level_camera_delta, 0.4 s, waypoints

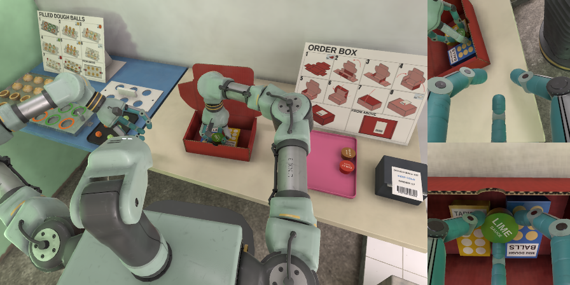R -47 741 662, 0 100 0, -72 0 70, 40, tips 0 -27 146, 25 15 146, -24 14 146. L -283 620 596, 66 75 -7, -16 5 -99, 34, tips 0 25 147, 22 -12 146, -22 -12 146. Base. Camera 1593, -6 76 65, 100 8 0

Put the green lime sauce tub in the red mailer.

R500502500500500500485t500512495i486489494m513492494 L500500500500500500501t500500500i501500500m499500500 B500500500
